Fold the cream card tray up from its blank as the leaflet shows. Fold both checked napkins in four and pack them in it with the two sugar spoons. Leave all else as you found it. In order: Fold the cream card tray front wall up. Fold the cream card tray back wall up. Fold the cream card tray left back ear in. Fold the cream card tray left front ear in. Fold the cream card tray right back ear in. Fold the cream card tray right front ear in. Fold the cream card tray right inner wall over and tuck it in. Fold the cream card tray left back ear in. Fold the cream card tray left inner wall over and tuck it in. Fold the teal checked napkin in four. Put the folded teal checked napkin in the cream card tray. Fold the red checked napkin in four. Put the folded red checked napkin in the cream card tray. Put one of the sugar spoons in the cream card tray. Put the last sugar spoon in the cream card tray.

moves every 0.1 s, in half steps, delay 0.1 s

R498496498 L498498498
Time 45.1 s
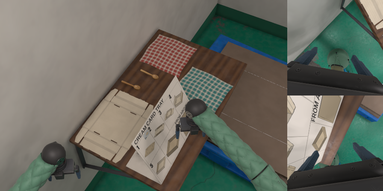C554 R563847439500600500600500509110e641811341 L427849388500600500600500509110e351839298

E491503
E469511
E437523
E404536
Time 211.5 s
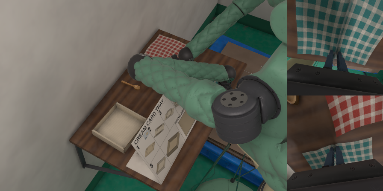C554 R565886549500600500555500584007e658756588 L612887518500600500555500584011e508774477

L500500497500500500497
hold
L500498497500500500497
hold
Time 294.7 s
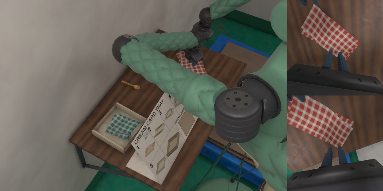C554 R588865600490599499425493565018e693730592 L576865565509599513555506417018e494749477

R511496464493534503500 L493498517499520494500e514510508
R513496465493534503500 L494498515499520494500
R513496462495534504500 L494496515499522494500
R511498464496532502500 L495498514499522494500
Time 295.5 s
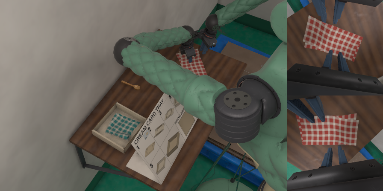C554 R593865586485599498466496594018e702733590 L573865573521598506527501404018e496753477

R511498464493532503500 L494498515499520494500
R511496468496530502500 L493498513499520494500
R508496479497520500500 L497496508
hold
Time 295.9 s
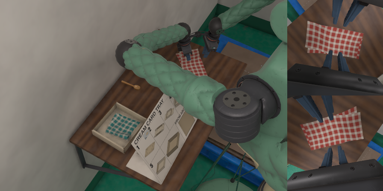C554 R596865579483599498487499599018e706735589 L571866576526597502512499401018e497756477

hold
hold
hold
R501498496
hold
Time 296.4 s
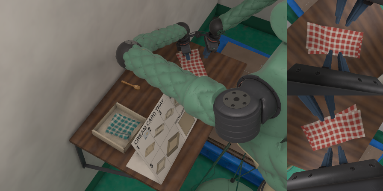C554 R595865579483599498489500599018e706735589 L571866576526597502512499401018e497756477

hold
hold
R495518496502496501527 L501516496500498500516e520518510
R490540497502494501500 L501538496500494500500
R487554501500492500500 L500548497500492500500
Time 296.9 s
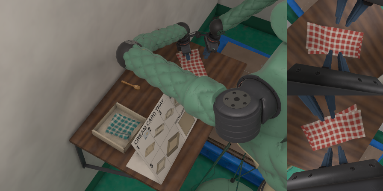C554 R595868579483598498487500599018e703738589 L572868576526597502513499401026e499758478

R489552502500492500500e451526506 L498544499502492501500
R487548501500492500500 L500544497502492501500
R490546500500494500500 L502544494502492501500
R494532498500496500500 L501528496
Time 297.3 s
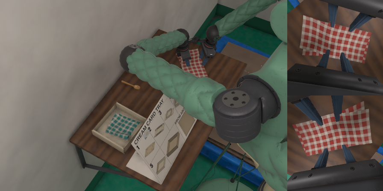C554 R592880580483598496481500598045e696743590 L572879576525597504519499402034e502765477

R500516497 L501516496
R501508496 L500508497
R500508497 L500508497e521514508
R500508497 L500508497500500500500
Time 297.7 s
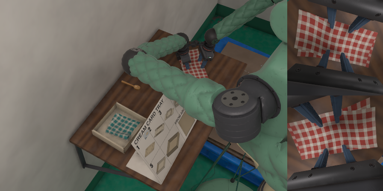C554 R592884580483598496480500598045e694745589 L572883576525597505520500402034e503767477

R500506497 L500506500
R500504497
hold
L501496496
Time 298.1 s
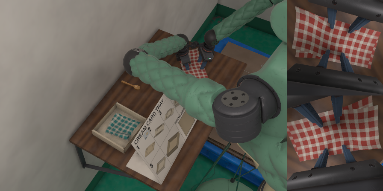C554 R591886580483598496480500598045e694745589 L572885576525597504520499402034e504767477

hold
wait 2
R501498496500500500497
hold
hold
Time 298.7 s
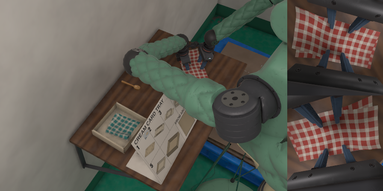C554 R591886580483598496480500598042e694745589 L572885576525597504520499402034e504767477

R502498497500500500497
hold
R500498497501500498497
hold
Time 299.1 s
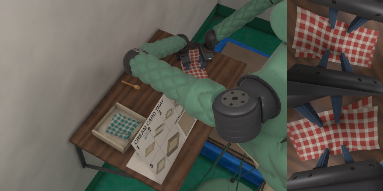C554 R592886580483598497480500598037e694745589 L572885576525597504520499402034e504767477

R500498497500500500497
hold
R501498496500500500497
hold
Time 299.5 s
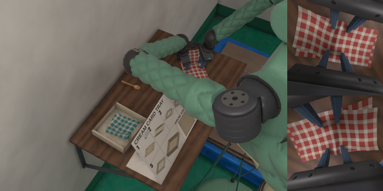C554 R592886580483599496480500598031e694745589 L572885576525597504520499402034e504767477

R500498497502500501497
hold
R501498496500500500497
hold
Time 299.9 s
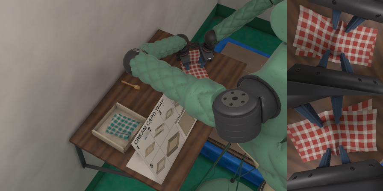C554 R592886580483598497480500598025e694746589 L572885576525597504520499402034e504767477

R500498497500500500497
hold
R500498497500500500497
hold
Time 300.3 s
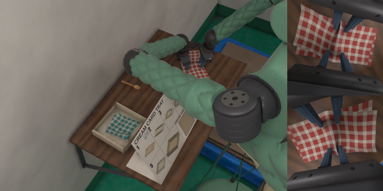C554 R591886580483598496480500598019e694746589 L572885576525597504520499402034e504767477

R501498496501500498497
hold
R500498497500500500497
hold
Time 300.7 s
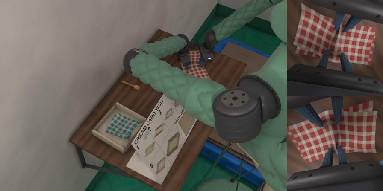C554 R591886580483599497480500598013e694746589 L572885576525597504520499402034e504767477

R501498498500500500497
hold
R501498496500500500497
hold
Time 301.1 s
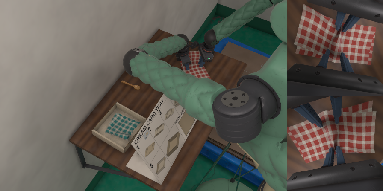C554 R592886580483599496480500598005e694746589 L572885576525597504520499402034e504767477

R501498496502500501497
hold
hold
hold
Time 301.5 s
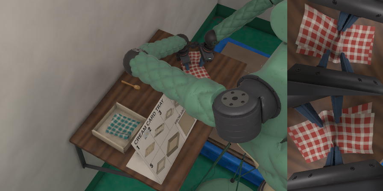C554 R592886580483598497480500598003e694746589 L572885576525597504520499402034e504767477

hold
R500498497500500500508
hold
R500498497500500500508
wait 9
R501498496501500498505
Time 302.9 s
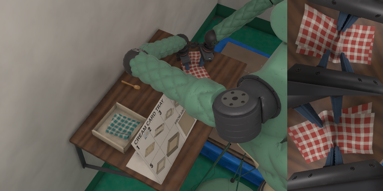C554 R591886580483598497480500598004e694746589 L572885576525597504520499402034e504767477

hold
R500496497500500500505
R500494497
R500488497
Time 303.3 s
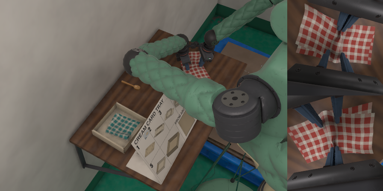C554 R591886580483598497480500598003e694746589 L572885576525597504520499402034e504767477

R501484496
R501480496
R500478497
R500476497e492490504
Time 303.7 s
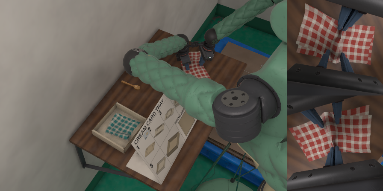C554 R591882580483598497480500598003e696744589 L572885576525597504520499402034e504767477

R502476497e492488504
R502476497
R500478497
L500498497
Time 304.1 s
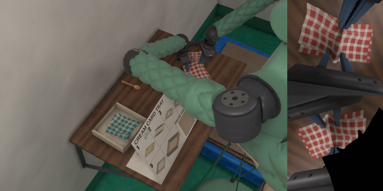C554 R592878580483598497480500598003e697741590 L572885576525597504520499402034e504767477

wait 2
R500496497
hold
R501494496
R501490496 L502498497
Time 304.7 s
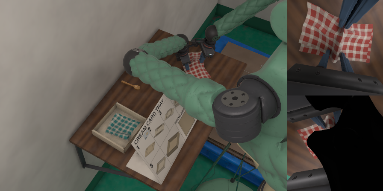C554 R592878580483598497480500598003e697741590 L571885576525597504520499402034e504767477

R500488497
R500490497 L504498498
L501498498
hold
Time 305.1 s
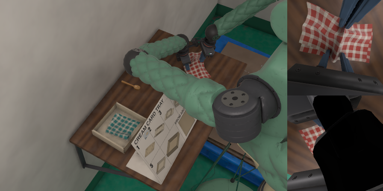C554 R592876580483598497480500598003e697740590 L572886576525597504520499402034e505768478

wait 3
L500496497500500500496
hold
hold
L501498496500500500496
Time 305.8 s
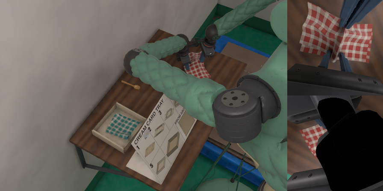C554 R591876580483598497480500598003e697740590 L572885576525597504520499402030e505768478

hold
L500496497500500500496
hold
L500496497502500501496
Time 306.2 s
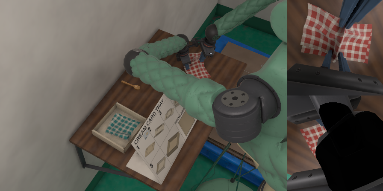C554 R591876580483598497480500598003e697740590 L572886576525597504520499402022e505768477

hold
L500496497500500500496
hold
L502496497500500500496
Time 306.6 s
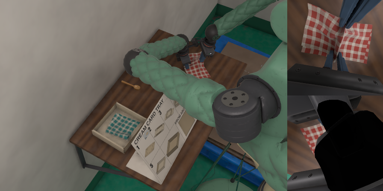C554 R591876580483598497480500598003e697740590 L572885576525597504520499402014e504768477

hold
L500498497500500500497
hold
L500498497500500500497
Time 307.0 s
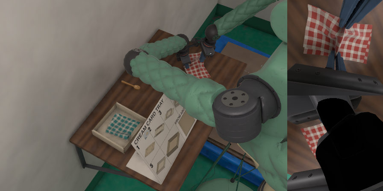C554 R591876580483598497480500598003e697740590 L572886576525597504520499402006e505768477

hold
hold
hold
hold
L500496497500500500506
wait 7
R502492497 L498486496500500503505
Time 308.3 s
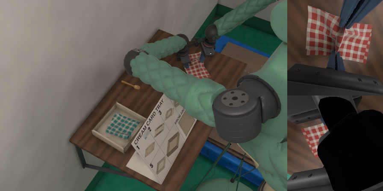C554 R591876580483598497480500598003e697740590 L572885576525597504520499402003e505768477

R502490497 L496474495501500506500
R500490497501500498500 L496468495500500507500
R500490497 L497468498500500507500
R500490497 L497468498498500506500e512480518
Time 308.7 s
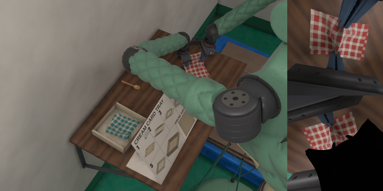C554 R592875580483599497480500598003e698739590 L571880576521598504520500402003e503763479

R500490497500500497500 L498468496497500508500
R500490497 L495466496499500509500
R501486496 L496466495500500507500
R501474496 L495460496
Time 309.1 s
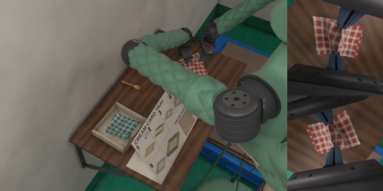C554 R592873580485599497480500598003e698738590 L570874576516599503520500402003e502756481

R498458496 L497452498
R499452494 L496450495
R500450497e500478503 L496448495e499476509
R500450497 L498452496e501478508
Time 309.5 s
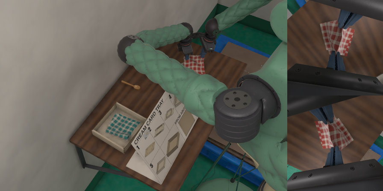C554 R591864580484599497480500598003e701734590 L570865575515599503520500402003e498750480

R498450496 L497450498
R498452496 L498452496
R496452495 L495450496
R492452494 L491450496
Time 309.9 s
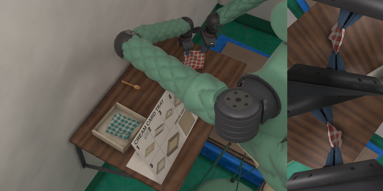C554 R590854580484599497480500598003e704729590 L569855576515599503520500402003e495744480

R483454493501498498500 L483454493
R469460492501492498500 L471460486500492500500e483480490
R455464494500484500500 L457464481500484500500
R443468493500480500500e441490514 L445466477500480500500
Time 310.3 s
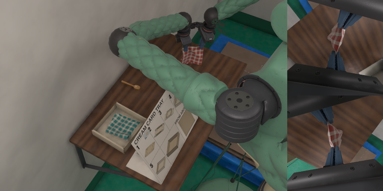C554 R584846579485599496474500597003e701727591 L563846573515599504526500403003e489737476

R437470491500478500500e431490514 L442470475498478499500
R434470489500478500500e429492513 L439468475498478499500
R435472487500480500500 L438470473499480502500
R436472486500480500500 L442472471499480502500
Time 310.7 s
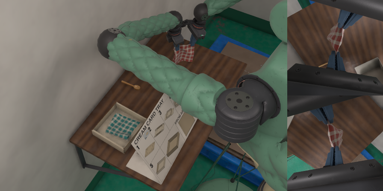C554 R570840577486599493460500591003e688724593 L550840569514599506540499409003e480732468

R438474480503480500500 L445476467500480500500
R437480471502478501500 L446482456500478500500e467494461
R439488461500478500500e420504504 L445488446500478500500e466492458
R441494452500478500500e420506501 L449492438500478500500e462492450
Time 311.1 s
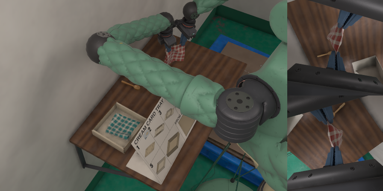C554 R557837572487599491446500584003e675723594 L539837560513599508554499416003e471728458

R443496449500480500500e421510500 L453496436500480500500e466498451
R443498446500480500500 L452498433500480500500e466498448
R444496447500480500500 L455496436500480500500
R445498446500478500500 L454496434500480500500
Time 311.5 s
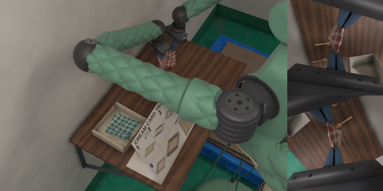C554 R545837562488599489434500575003e661724594 L528837547512599510566500425003e463725445

R443496446500478500500 L454496434500480500500
R442496448502480501500e418512487 L453498436500478500500e472502443
R446498451502482501500e422510485 L457498440500480500500e476498451
R467498467500488500500 L474498461498488499500
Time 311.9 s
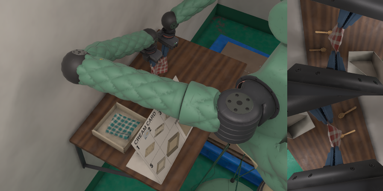C554 R532837551490599488423500564003e646725592 L519837534510599512577500436003e456723431

hold
L503496500499500502500
hold
hold
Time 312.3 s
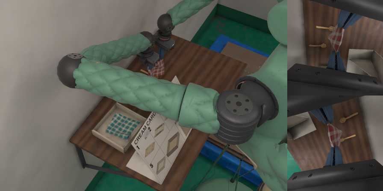C554 R531837549490599488422500562003e644725592 L517837532510599511578499437003e455723429

hold
hold
hold
hold
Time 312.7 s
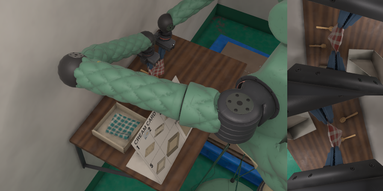C554 R531837549490599488422500562003e644725592 L517837532510599511578499437003e455723429

hold
hold
hold
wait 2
R486496465498498496500 L488498462498498496500
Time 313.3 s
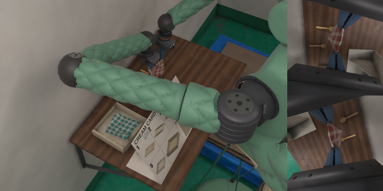C554 R531837549490599488422500562003e644725592 L517837533510599511578499437003e455723429

R472498433496496492500 L474498430493496493500
R463498414495494489500e418520477 L465498413491494491500
R463498414493496490500e423520476 L466498411491496491500
R467498417493496490500e423520474 L468498415491496491500
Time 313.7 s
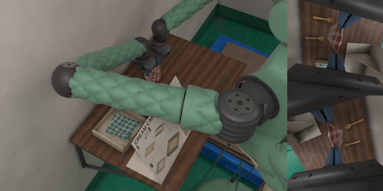C554 R524837534497599483420508560003e631727588 L511837517515599507580492440003e450723415

R468498418491496491500e425524470 L471498417490496490500e482502435
R470498422491496491500e428524470 L473498418490496490500e487502436
R470498422493496490500 L473498418490496490500e488504432
R470498422493496490500 L473500418491496491500e490510431
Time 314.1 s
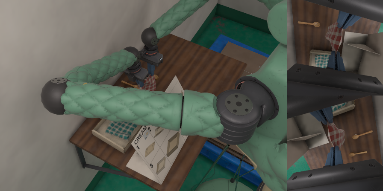C554 R517837517505597478420517557003e617730582 L505837499522597501580482443003e447722398

R469498421493496490500 L471498417491496491500e494508434
R473498418493496490500 L474498417491496491500e495506432
R477500419494496491500 L480500419491496491500e497506439
R487502422494496491500 L489502420491498491500e499510443
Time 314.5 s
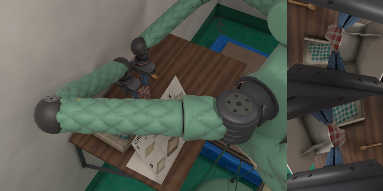C554 R510837500513595473420526553003e603734575 L499838482529596496581474447003e445722381

R495502422493498493500 L493500421491500491500e501508444
R500504421491500491500 L501502420493500490500e503506445
R504504419493500490500 L504504419493500490500e504508444
R506504420493500490500 L504506419493500490500
